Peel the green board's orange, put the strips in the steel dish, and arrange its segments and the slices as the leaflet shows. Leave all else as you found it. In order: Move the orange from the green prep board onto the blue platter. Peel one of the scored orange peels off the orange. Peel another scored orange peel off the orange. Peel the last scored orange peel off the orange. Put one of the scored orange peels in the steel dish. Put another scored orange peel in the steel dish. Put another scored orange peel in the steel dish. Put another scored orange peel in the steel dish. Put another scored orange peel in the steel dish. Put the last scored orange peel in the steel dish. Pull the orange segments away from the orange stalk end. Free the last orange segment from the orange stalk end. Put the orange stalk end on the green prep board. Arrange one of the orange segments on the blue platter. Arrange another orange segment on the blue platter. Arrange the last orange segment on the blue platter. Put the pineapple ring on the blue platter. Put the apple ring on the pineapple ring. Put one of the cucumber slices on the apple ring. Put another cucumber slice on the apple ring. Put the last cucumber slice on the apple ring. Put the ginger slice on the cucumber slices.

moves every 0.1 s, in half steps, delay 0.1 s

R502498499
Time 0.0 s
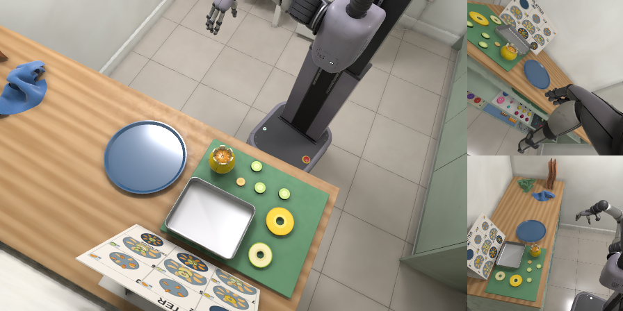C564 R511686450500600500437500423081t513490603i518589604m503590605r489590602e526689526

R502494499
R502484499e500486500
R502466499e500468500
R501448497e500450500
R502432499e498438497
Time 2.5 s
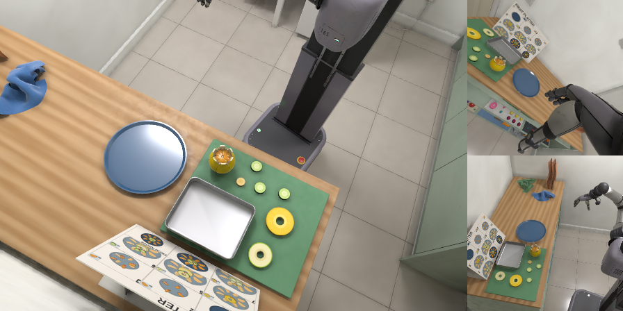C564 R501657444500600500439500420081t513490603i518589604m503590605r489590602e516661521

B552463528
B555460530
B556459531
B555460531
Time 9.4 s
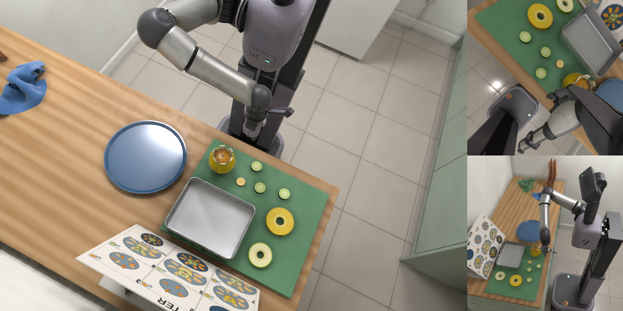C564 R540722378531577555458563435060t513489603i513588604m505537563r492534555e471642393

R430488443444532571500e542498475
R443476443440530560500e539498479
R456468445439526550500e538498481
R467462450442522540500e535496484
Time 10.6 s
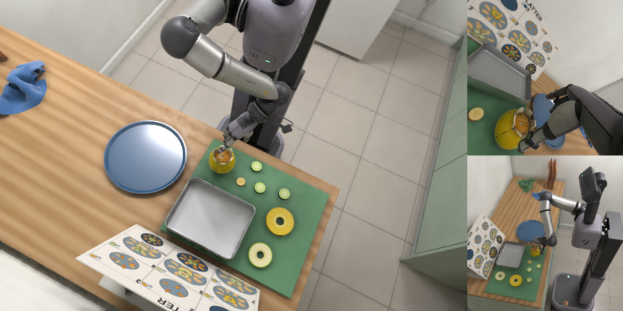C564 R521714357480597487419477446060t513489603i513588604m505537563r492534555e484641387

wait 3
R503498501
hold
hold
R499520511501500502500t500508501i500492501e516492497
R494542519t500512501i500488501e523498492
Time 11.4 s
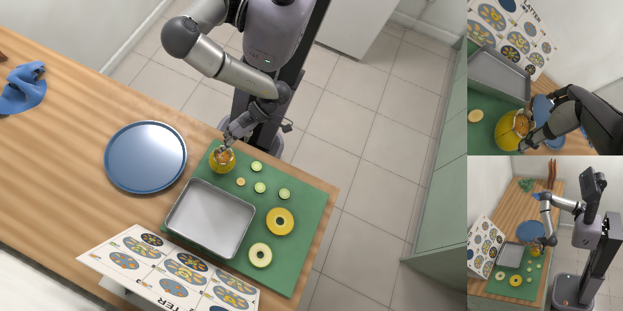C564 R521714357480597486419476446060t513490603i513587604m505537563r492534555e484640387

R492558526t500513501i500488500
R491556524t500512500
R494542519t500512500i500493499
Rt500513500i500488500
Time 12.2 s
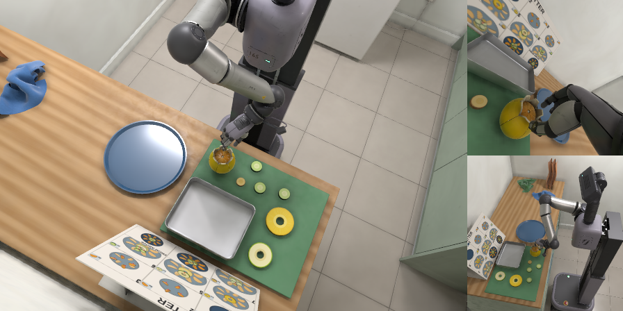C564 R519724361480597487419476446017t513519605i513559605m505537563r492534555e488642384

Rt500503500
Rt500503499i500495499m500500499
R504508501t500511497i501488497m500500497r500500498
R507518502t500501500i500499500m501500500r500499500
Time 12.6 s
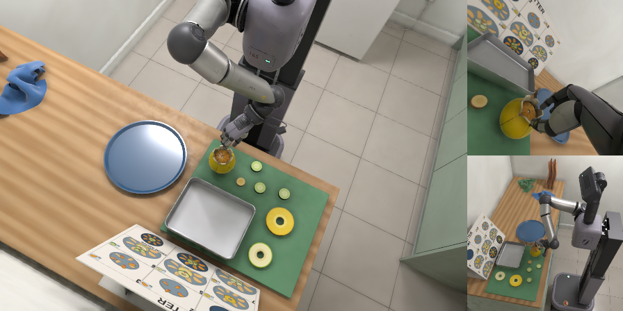C564 R519724361480597487419476446010t513523604i513555605m505537562r492534555e488642384

R509528501i500503501m500500501r500500501
R507532502r500500501
R505534503
R503532501
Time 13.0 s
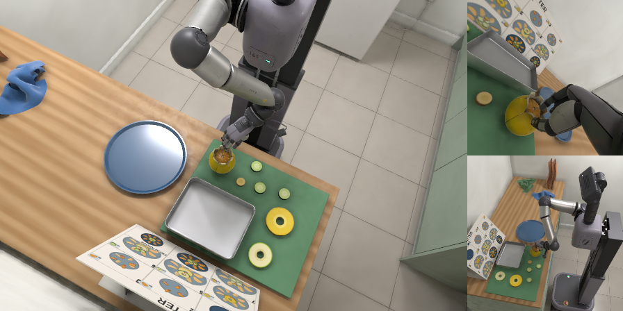C564 R520728362480597487419476446010t513523604i513555605m505537562r492534556e489645383

R501526502i499501500
hold
hold
hold
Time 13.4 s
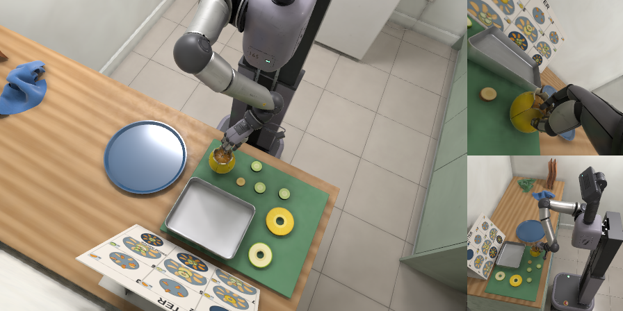C564 R520732362479597487419476446011t513523605i513555605m505537562r492534555e491647382

hold
Rt500502500i500498500
Rt500505500i501495500
Rt500505500
Rt500505500i501495500
Rt500505500i500495500
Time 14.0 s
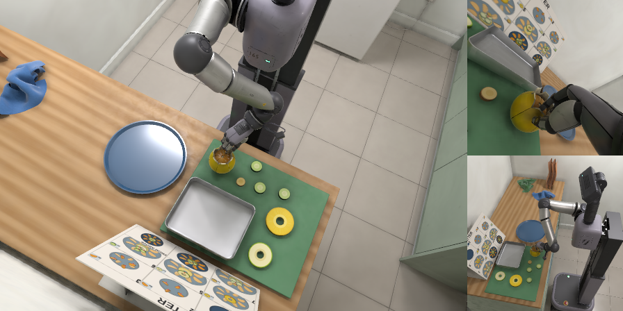C564 R520732362480597487419476446003t513528605i514551605m505537562r492534555e491648382

Rt500505500i500495500
Rt499505500i500495500
Ri500498500
Rt500504498i501495498
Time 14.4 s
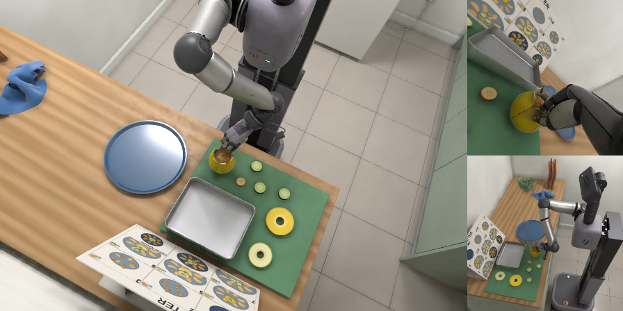C564 R520732362480597487419476446000t513531605i513548606m505537562r492534555e491648382

Rt501508497i502491496m500500498r500500498
Rt501511496i502488495m500500497
R497496497506500492500r500500497
R491490492515500480500m500500497e450490521
R486484490522500470500t501511496r500500498e423482534
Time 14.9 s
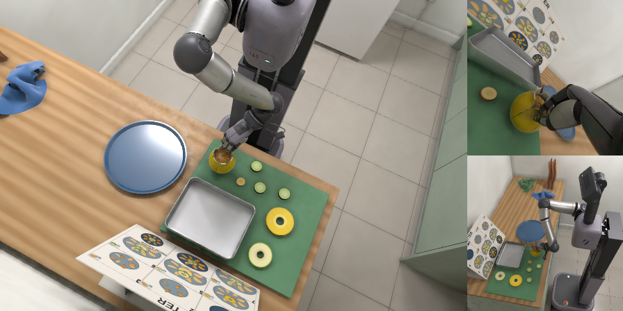C564 R520732362480597487419476446000t513532604i514546605m505537560r492534553e491648382

R479482488525500462500m500500497r500500498e408482545
R479482486526500458500e403488551
R478484484528500457500m500500497r500500498e404496555
R478482484529500454500
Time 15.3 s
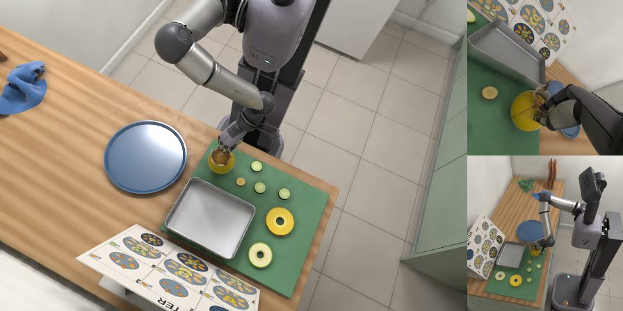C564 R518730360497600499417497444000t513532604i514546605m505537557r492534551e478645388

R475484483529500455500t502511496m500500498r500501498
R481474487523500461500m500500498r500501498
R487460492
R484446497506500487500
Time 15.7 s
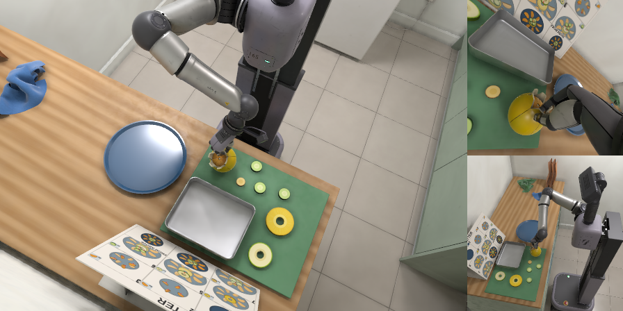C564 R515728358520597515419525446000t513533604i514546605m505537555r492535549e465646396

R471442501m500501499r500501499e469478540
R445452506e460484551
R418470508e449494563
R400486510e442500574
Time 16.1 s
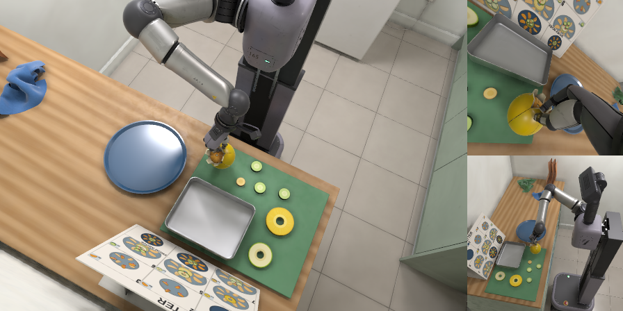C564 R511720358526595517421531447000t513533604i514547605m505538553r491536547e460643402

R392494513e446506577
R390496511e447510581
R391496513e453512581
R390498511e459512579
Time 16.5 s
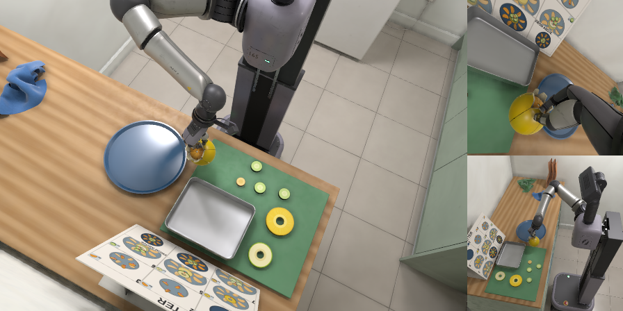C564 R495719359526595517421531447000t513533604i514547605m505538553r491536547e451643414

R390498511e463518578
R390498511
R390498511
R390498511
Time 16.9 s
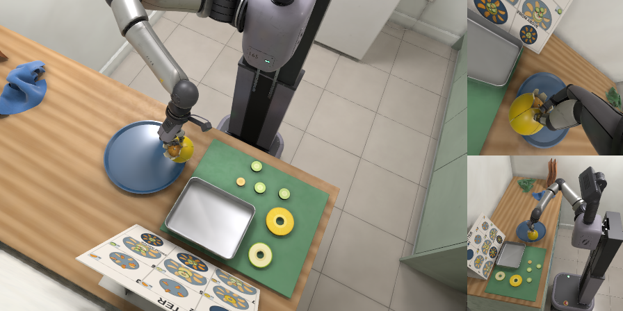C564 R478719361526595517421531447000t513533604i514547605m505538553r491536547e445646426

R390496511
R396502511
R406512510
R429526509
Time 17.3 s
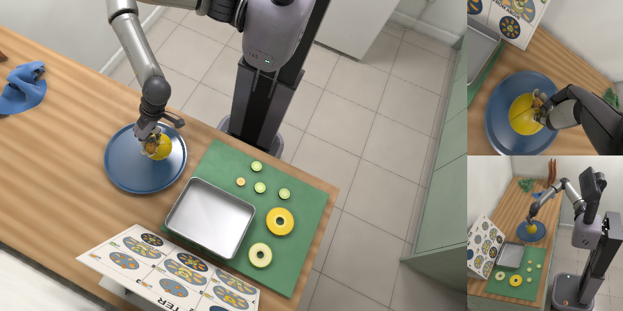C564 R461719362526595517421531447000t513533604i514547605m505538553r491536547e442648436

R455536504
R478534503
hold
R500508500
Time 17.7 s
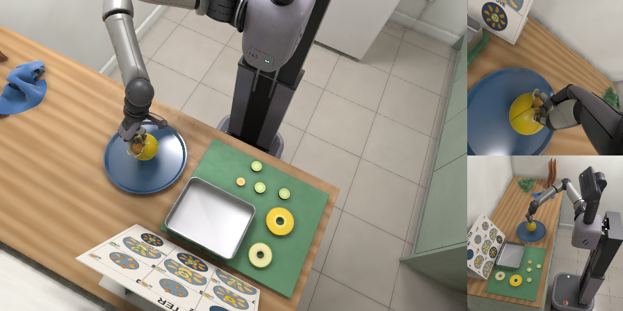C564 R451724363526595518421531447000t513533604i514547605m505538553r491536547e441650438

hold
hold
hold
hold
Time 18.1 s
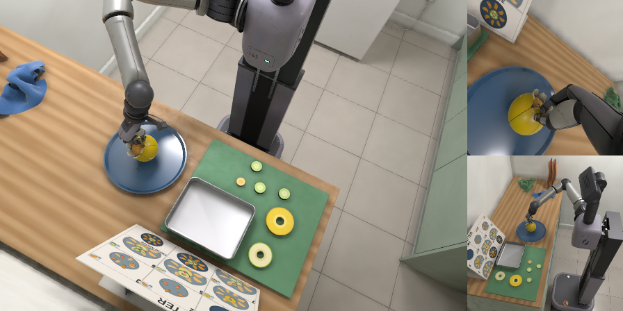C564 R451725363526595517421531447000t513533604i514547605m505538553r491536547e441651438

hold
R504496501
hold
hold
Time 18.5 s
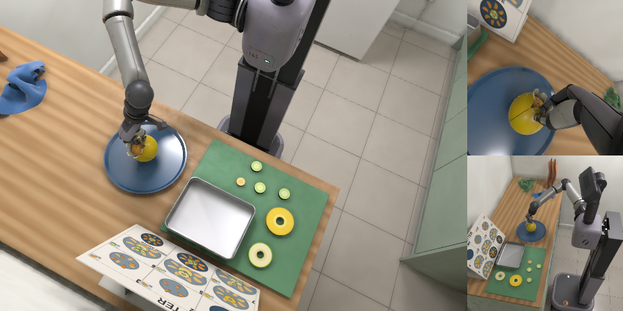C564 R451725363526595517421531447000t513533604i514547605m505538553r491536547e441651438

hold
hold
R502496499
hold
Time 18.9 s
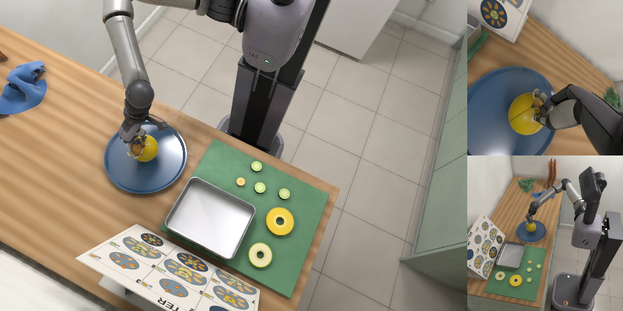C564 R451725363526595517421531447000t513533604i514547605m505538553r491536547e441651438

hold
hold
hold
hold
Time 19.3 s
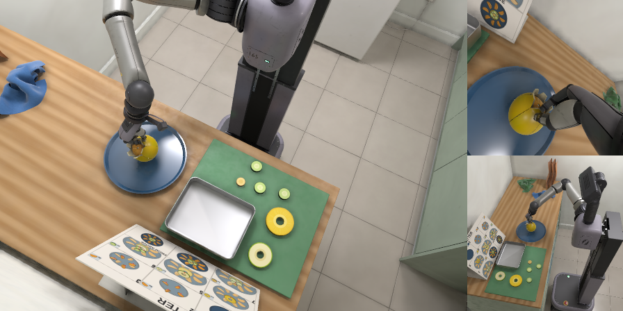C564 R451725363526595517421531447000t513533604i514547605m505538553r491536547e441651438

hold
hold
hold
R505506503e498510501
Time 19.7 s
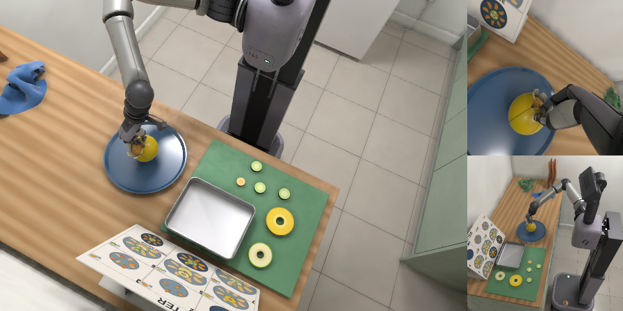C564 R451725363526595517421531447000t513533604i514547605m505538553r491536547e441651438

R509516503497500505500
R515520508490500516500
R520516510482500529500
R524512515477500537500
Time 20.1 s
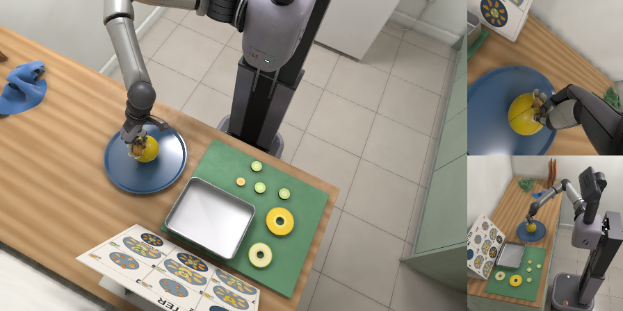C564 R452727364524596516420529447000t513533604i514547605m505538553r491536547e440652438

R527508516472500543500
R528508516470500544500
R528512516470500544500
R526516515471500541500
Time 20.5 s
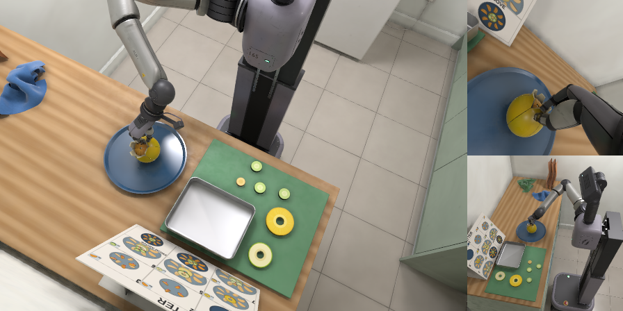C564 R454729365503600503417504445000t513533604i514547605m505538553r491536547e440653438

R523520513475500538500
R516520510482500527500
hold
R498518501496500508500
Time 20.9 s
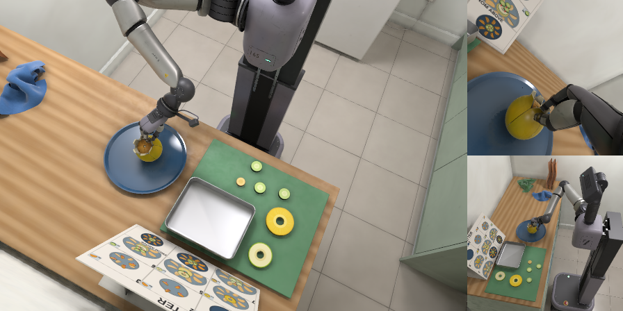C564 R458730368482598488419478446000t513533604i513547605m505538553r491536547e441655434

hold
hold
hold
R491508497506500494500
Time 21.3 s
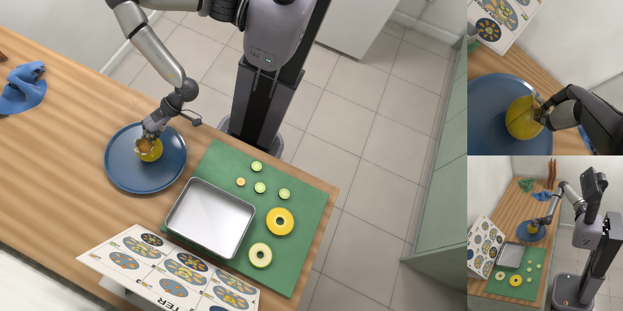C564 R459730368480597486419476446000t513533604i513547605m505538553r491536547e441655433

R486500496512500485500
R481492494518500477500
R476488491521502474500e496492533
R474486485522500472500
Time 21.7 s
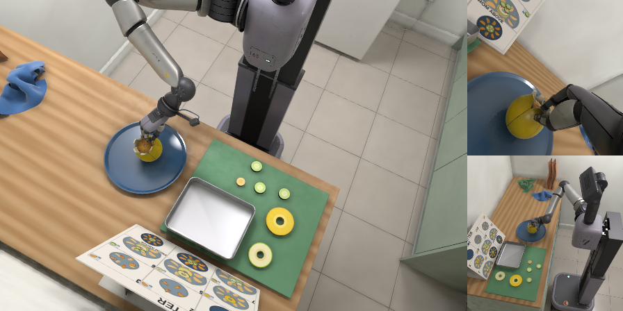C564 R457730368486598490418483445000t513533604i513547605m505538553r491536547e440654436

R472486480522500470500
R469486477519500468500
R468488473517500469500
R465490471516500472500
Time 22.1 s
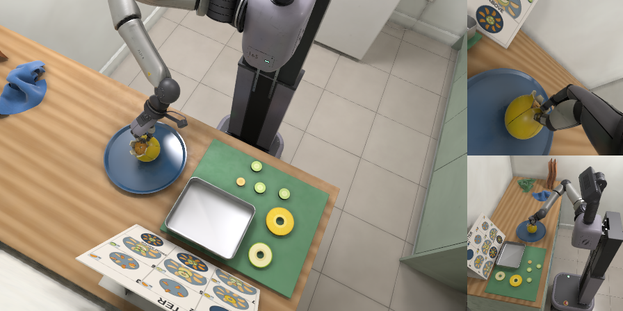C564 R453728365501600502417502444000t513533604i513547605m505538553r491536547e440653439

R465490470516500473500
R463492470515500476500
R465492471514500479500
R476494478510500484500
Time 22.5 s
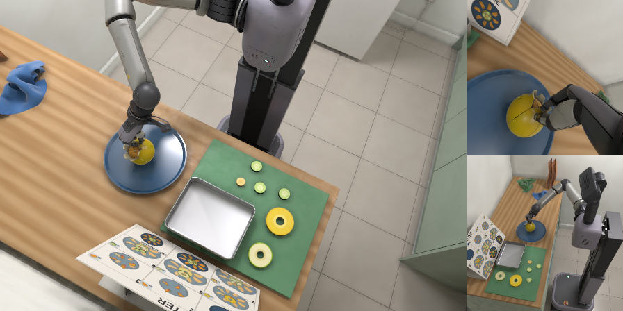C564 R448727361516598512418520446000t513533604i513547605m505538553r491536547e441652437

hold
hold
R500496500
hold
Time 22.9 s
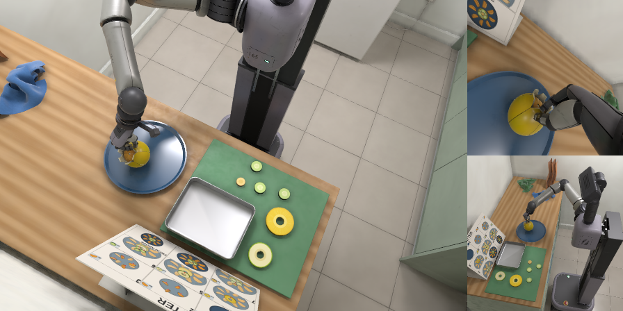C564 R445727359523596516420527447000t513533604i513547605m505538553r491536547e441651435

hold
hold
hold
hold
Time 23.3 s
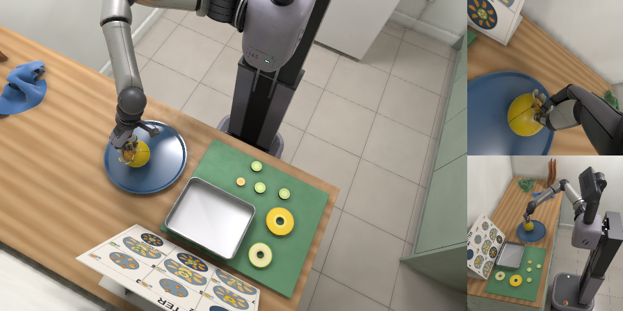C564 R445727359523596516420528447000t513533604i513547605m505538553r491536547e441651435

hold
hold
hold
hold
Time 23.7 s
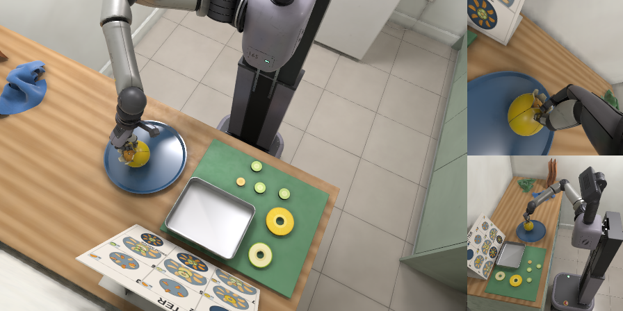C564 R445727359523596516420527447000t513533604i513547605m505538553r491536547e441651435

hold
hold
hold
hold
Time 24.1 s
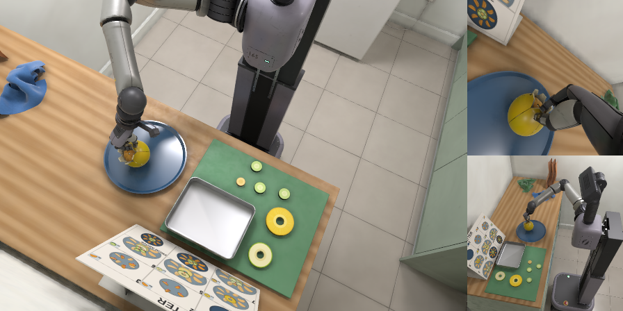C564 R445727359523596516420527447000t513533604i513547605m505538553r491536547e441651435

hold
hold
hold
R508504504497500505500
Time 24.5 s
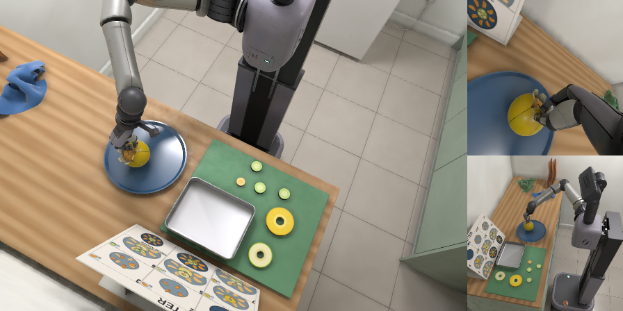C564 R445727359523596516420527447000t513533604i513547605m505538553r491536547e441651435

R516508510493500511500
R527510516488500521500
R535504522482500527500
R540502527477500533500
